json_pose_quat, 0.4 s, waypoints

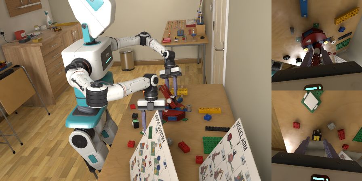R 422 -316 898, 0 -27 -96, 100 1 0, 63. L 499 45 915, 7 -61 -79, 94 -23 26, 36. Base. Camera 588 -1322 1607, -20 88 -42, 98 17 -10
{"right": {"position": [0.422, -0.316, 0.898], "rotation": [0.095, 0.697, 0.705, -0.095], "gripper": 0.063}, "left": {"position": [0.499, 0.045, 0.915], "rotation": [0.281, 0.769, 0.552, -0.159], "gripper": 0.036}, "base": [0.000, 0.000, 0.000]}

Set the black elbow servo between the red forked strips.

{"right": {"position": [0.421, -0.321, 0.902], "rotation": [0.038, 0.705, 0.707, -0.038]}, "left": {"position": [0.498, 0.076, 0.938], "rotation": [0.261, 0.802, 0.511, -0.164], "gripper": 0.030}}
